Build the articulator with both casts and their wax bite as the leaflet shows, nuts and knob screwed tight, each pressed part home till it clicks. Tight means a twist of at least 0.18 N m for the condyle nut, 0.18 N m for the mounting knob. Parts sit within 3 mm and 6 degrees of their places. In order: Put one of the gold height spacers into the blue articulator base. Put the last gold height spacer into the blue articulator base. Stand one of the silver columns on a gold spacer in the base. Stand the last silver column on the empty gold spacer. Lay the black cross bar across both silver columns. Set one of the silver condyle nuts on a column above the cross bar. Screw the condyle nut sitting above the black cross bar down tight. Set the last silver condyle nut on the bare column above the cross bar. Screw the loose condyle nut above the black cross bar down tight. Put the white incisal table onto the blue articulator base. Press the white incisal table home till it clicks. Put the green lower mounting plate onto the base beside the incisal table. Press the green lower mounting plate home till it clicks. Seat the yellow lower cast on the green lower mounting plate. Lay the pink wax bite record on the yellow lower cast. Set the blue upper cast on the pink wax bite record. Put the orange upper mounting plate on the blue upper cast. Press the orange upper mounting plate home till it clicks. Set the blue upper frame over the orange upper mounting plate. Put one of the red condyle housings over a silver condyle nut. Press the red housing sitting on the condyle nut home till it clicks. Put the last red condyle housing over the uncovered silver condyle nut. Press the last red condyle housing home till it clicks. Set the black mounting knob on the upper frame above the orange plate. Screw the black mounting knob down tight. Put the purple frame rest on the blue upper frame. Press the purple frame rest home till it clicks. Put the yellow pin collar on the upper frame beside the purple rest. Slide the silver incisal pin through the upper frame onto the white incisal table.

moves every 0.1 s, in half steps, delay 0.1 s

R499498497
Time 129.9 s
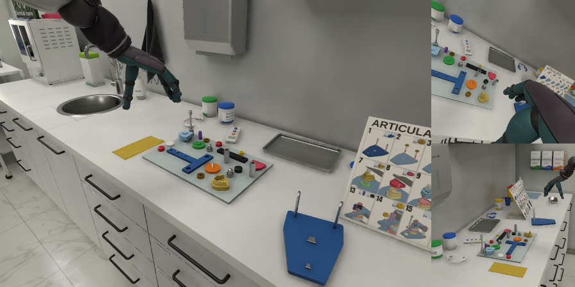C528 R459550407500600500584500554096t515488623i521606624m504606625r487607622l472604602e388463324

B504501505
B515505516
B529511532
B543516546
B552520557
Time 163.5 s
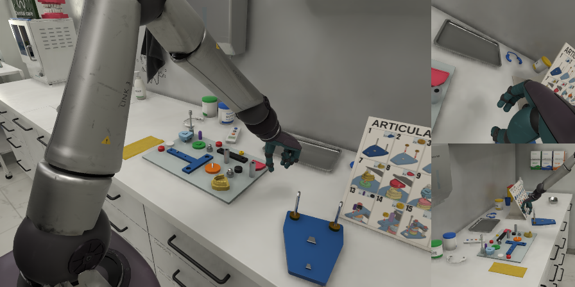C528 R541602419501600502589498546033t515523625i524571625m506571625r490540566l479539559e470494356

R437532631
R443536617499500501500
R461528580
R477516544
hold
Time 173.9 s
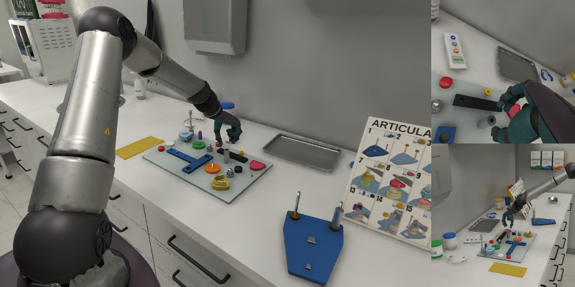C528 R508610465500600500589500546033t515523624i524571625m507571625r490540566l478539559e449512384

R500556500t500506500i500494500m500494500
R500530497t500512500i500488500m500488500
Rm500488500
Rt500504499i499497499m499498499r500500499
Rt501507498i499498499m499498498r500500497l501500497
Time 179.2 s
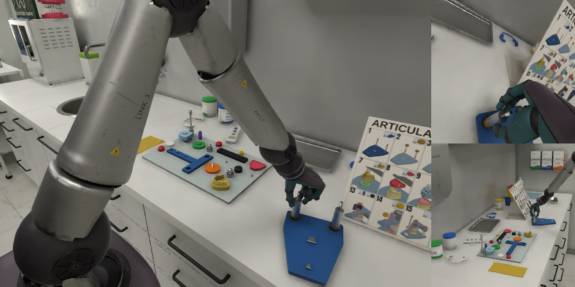C528 R554616391499600502588500547028t514526624i524568625m506569625r490541560l478540554e484495346

Rt501498500l500500502
R499482499r500500502
R499450499r500500502l500500502
R490424516500498500500
R476414548500492500500r500500502l500500502
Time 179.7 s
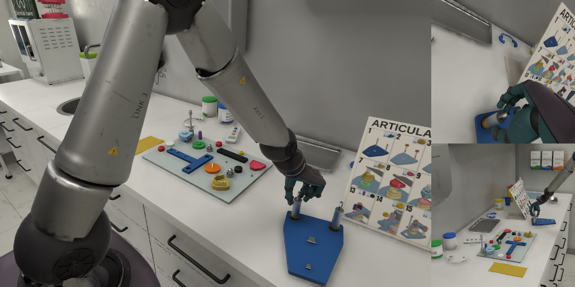C528 R554610392499600502588500547030t515524624i524570625m506569625r490541564l478540557e481493344

R458428585500488500500t500496500i500504500m500504500r500499501
R442454618499484499500r500499501
R431478639499482499500i500503500r500499501l501499501
R426496648499480499500l501499501
R426506651501480499500
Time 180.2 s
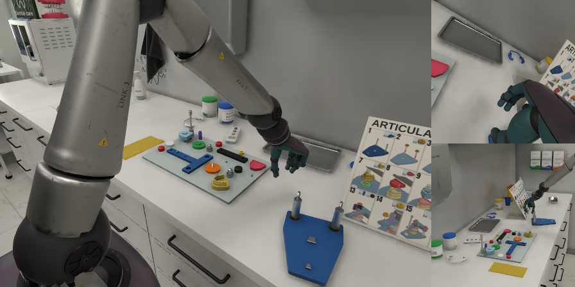C528 R545602410499600501584500554037t515521624i524573625m506573625r490540566l478540559e473491349

R426514651501480499500
R426518651501480499500
R426522651500480497500
R426526651500480497500
R424532650500480497500
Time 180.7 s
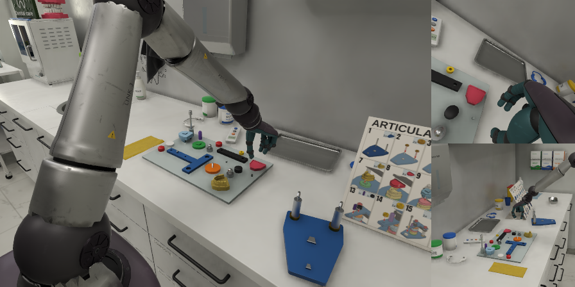C528 R529605443500600501575499566038t515521624i524573625m506573625r490540566l479539559e465500368

R426536648501480499500
R427544647501480499500e492572579
R432548638501480499500e497576575
R439556621501482499500
R455548591501486499500
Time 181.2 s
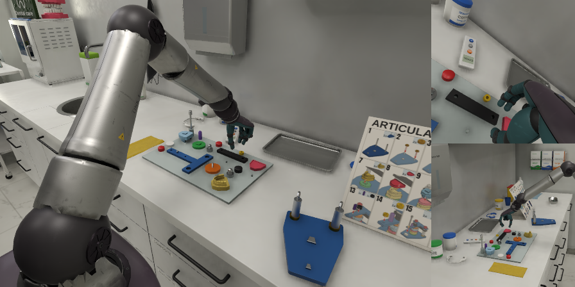C528 R516614471501600501566499575038t515521624i524573625m506573625r490540566l479539559e463513383

R473532554
R487514525
hold
hold
hold
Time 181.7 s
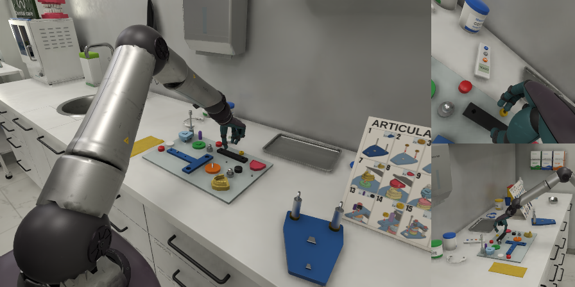C528 R512618478501600501563498578038t515521624i524573625m506573625r490540566l479539559e463518387

hold
hold
R502498496
R503496495
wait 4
R499530499
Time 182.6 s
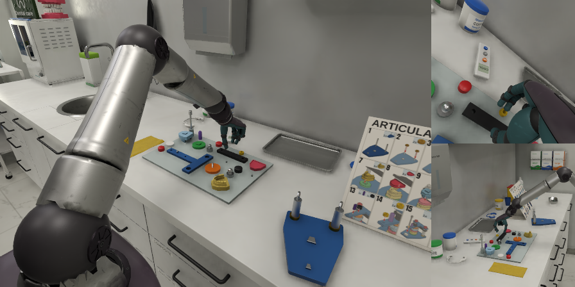C528 R512618478501600501563498578038t515521624i524573625m506573625r490540566l479539559e463518387

R496558498
R496568498499500501500
R497554500
R499530499
R500516497t500506500i500494500m500495500
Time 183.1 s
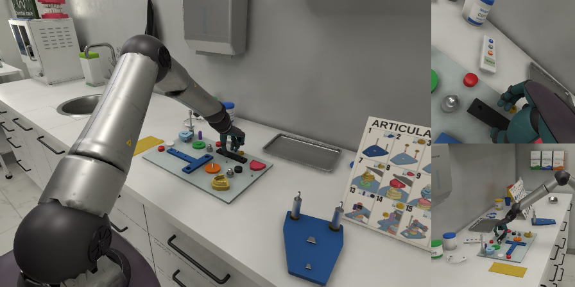C528 R512628478500600501563499578038t515520624i524573625m506573625r490540566l479539559e463524391

Rt500500501i500488500m500489500
Rt500502500i500499500m501500500
Rt500505499i500502500m500502500r500500499l500500499
R500498497t501510498i499502499m500503499r500500497l500500497
Rt501512498m500498499l501500497
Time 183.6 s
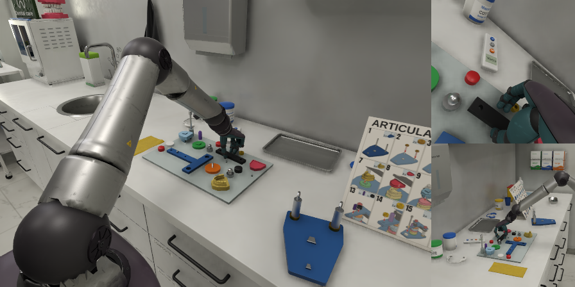C528 R512629478500600501563499578033t515522624i524569625m506570625r490540565l479539558e463524391

Rt501513498i500495499m500495499r500500497
Rt500510498i500496499r500500497l501501498
Rt500508498i500496499m500496499l500500498
Rt500508498i499495499r500500497l500500498
R500492497r500500497l500500498
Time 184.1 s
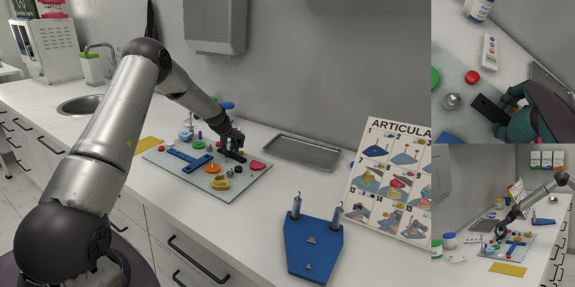C528 R512629478500600501563499578022t516529623i523567625m506566624r490540561l479540554e463524391

R503464492500498500500l500501498
R508428482500496500500t501508498i500495499m500497499r500501497l500501498
R524394455500494500500l500501498
R542378423500490500500
R559380395500488500500i499495499r499501499l500501499
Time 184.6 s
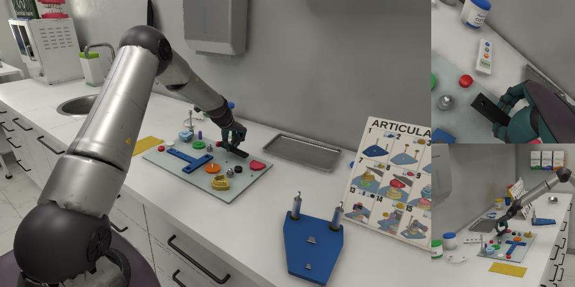C528 R515616473501600501561499579022t516529624i524567625m506566624r491541557l478541551e466515384

R572394373500486500500
R578412359500486500500
R581426351500486500500r500502499
R583438346500486500500
R586448344500486500500
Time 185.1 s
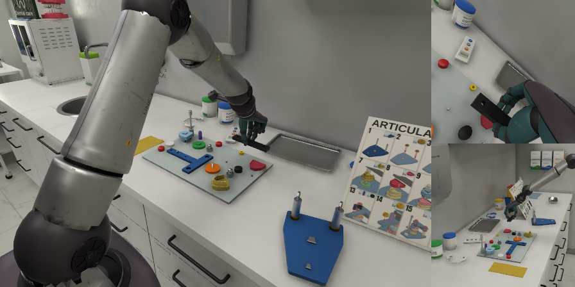C528 R530599447501600501554499584022t516529624i523567625m506566624r490543556l478542551e479498358

R586458341500488500500
R588464340500488500500
R589472338500488500500
R591478337500486500500
R592486336500486500500
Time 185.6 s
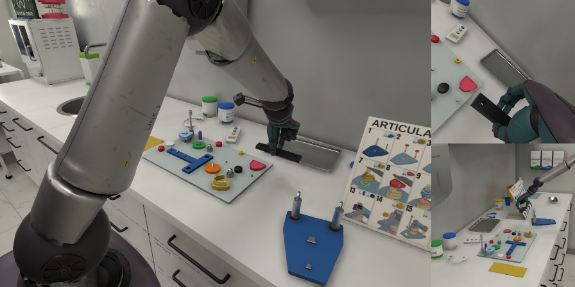C528 R546593417501600501546499589022t516529624i523567625m506566624r490543556l478542551e490494331

R591492337501486501500
R584500348501488501500
R572506367500490500500
R550508408t502509498i500494499
R526504448500496500500
